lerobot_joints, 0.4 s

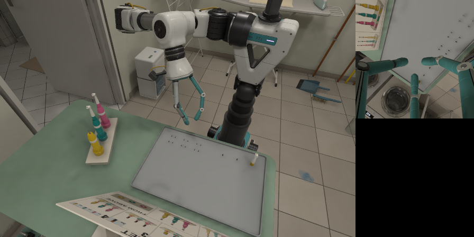R joints 101 61 -75 137 99 -76 -109, 493 -101 225, 20 39 -90, -97 -7 -25, 30, tips 0 -21 200, 18 11 200, -19 10 200. Torso joints 270. Base. Camera 913 95 704, -60 -35 -72, -51 86 1
{"j1.pos": 101.1, "j2.pos": 61.1, "j3.pos": -75.2, "j4.pos": 137.0, "j5.pos": 98.8, "j6.pos": -76.5, "j7.pos": -109.3, "grip.pos": 17, "thumb_x.pos": 0.0, "thumb_y.pos": -21.2, "thumb_z.pos": 199.8, "index_x.pos": 18.3, "index_y.pos": 10.9, "index_z.pos": 200.0, "middle_x.pos": -18.6, "middle_y.pos": 10.4, "middle_z.pos": 199.7, "t1.pos": 270.0, "forward.pos": 0.0, "left.pos": 0.0, "turn_left.pos": 0.0}

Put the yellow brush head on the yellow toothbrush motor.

{"j1.pos": 102.2, "j2.pos": 42.3, "j3.pos": -78.7, "j4.pos": 135.2, "j5.pos": 98.2, "j6.pos": -78.5, "j7.pos": -94.9, "grip.pos": 17, "thumb_x.pos": 0.0, "thumb_y.pos": -21.0, "thumb_z.pos": 199.8, "index_x.pos": 18.4, "index_y.pos": 11.0, "index_z.pos": 199.9, "middle_x.pos": -18.7, "middle_y.pos": 10.4, "middle_z.pos": 199.7, "t1.pos": 269.1, "forward.pos": 0.1, "left.pos": -0.1, "turn_left.pos": 0.0}
